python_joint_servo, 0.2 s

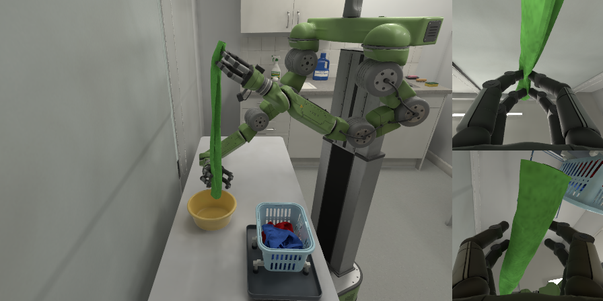R joints 8 23 20 18 135 -113 169, 577 -17 235, 16 98 14, -92 20 -32, 60, tips 18 -38 147, 18 38 146, -18 38 147, -18 -39 146. L joints -27 -48 96 73 57 8 -146, 551 -10 698, 78 -28 56, 41 90 -13, 0, tips 17 7 147, 18 -10 147, -18 -7 147, -18 8 148. Torso joints 797. Base. Camera 904 804 821, -36 -82 -45, -91 41 -2
right.servo_j([0.142, 0.410, 0.341, 0.320, 2.350, -1.973, 2.955])
right.gripper.move(0.060)
right.move_thumb(0.018, -0.038, 0.147)
right.move_index(0.018, 0.038, 0.146)
right.move_middle(-0.018, 0.038, 0.147)
right.move_ring(-0.018, -0.039, 0.146)
left.servo_j([-0.466, -0.837, 1.673, 1.272, 1.002, 0.135, -2.551])
left.gripper.move(0.000)
left.move_thumb(0.017, 0.007, 0.147)
left.move_index(0.018, -0.010, 0.147)
left.move_middle(-0.018, -0.007, 0.147)
left.move_ring(-0.018, 0.008, 0.148)
torso.move(0.797)
base.move(0.000, 0.000, 0.000)

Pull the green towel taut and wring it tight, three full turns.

right.servo_j([0.142, 0.409, 0.342, 0.320, 2.350, -1.973, 2.955])
right.move_thumb(0.018, -0.039, 0.146)
right.move_middle(-0.018, 0.039, 0.147)
left.servo_j([-0.466, -0.836, 1.671, 1.274, 1.003, 0.135, -2.550])
left.move_thumb(0.019, -0.033, 0.117)
left.move_index(0.018, 0.042, 0.103)
left.move_middle(-0.018, 0.043, 0.102)
left.move_ring(-0.018, -0.043, 0.100)
